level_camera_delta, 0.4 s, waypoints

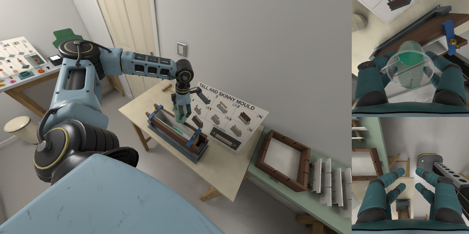R 450 396 -63, 0 100 0, -64 0 -77, 20, tips 19 -18 131, 19 18 131, -19 18 131, -19 -18 131. L 27 448 400, -1 100 1, 34 1 -94, 55, tips 18 36 131, 19 -36 131, -19 -36 131, -19 36 131. Base. Head 39 51. Camera 1572, 0 78 63, 100 0 0

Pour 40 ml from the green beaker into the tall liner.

R500500500500500500501t500501500i500500500m500501500r500500500 L500491501500500500485t500489498i501517497m501517497r501483497 B500500500
